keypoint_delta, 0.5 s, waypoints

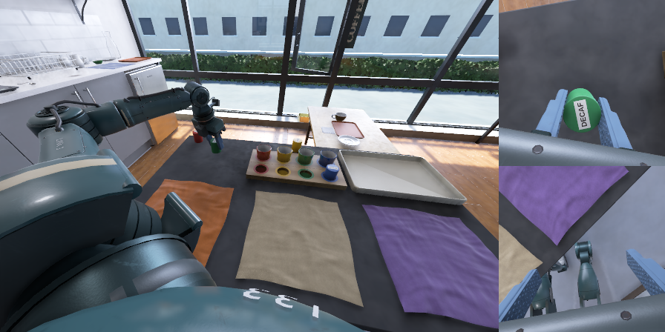R 355 212 33, 0 100 0, 73 0 -68, 110. L -131 357 572, 13 97 21, 83 1 -55, 38. Base. Head 43 39. Camera 1192, 0 63 77, 100 0 0

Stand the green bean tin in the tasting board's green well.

R500500500 L543447484496501500504501496 B500500500
